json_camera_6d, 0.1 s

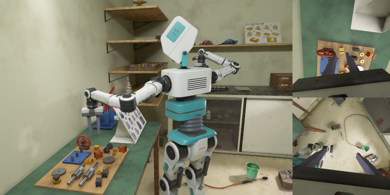R 492 -149 1872, 2 97 24, 86 -14 49, 128. L -329 224 1326, 3 97 24, 100 -5 7, 38. Base. Camera 659, -2 -97 -24
{"right": {"position": [0.492, -0.149, 1.872], "rotation": [-0.510, -0.196, 0.837, 0.860, -0.142, 0.491], "gripper": 0.128}, "left": {"position": [-0.329, 0.224, 1.326], "rotation": [-0.082, -0.238, 0.968, 0.996, -0.050, 0.072], "gripper": 0.038}, "base": [0.000, 0.000, 0.000]}

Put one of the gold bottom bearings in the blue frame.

{"right": {"position": [0.492, -0.149, 1.873], "rotation": [-0.510, -0.196, 0.837, 0.860, -0.142, 0.491], "gripper": 0.128}, "left": {"position": [-0.329, 0.239, 1.328], "rotation": [-0.100, -0.233, 0.967, 0.995, -0.052, 0.090], "gripper": 0.038}, "base": [0.000, 0.000, 0.000]}
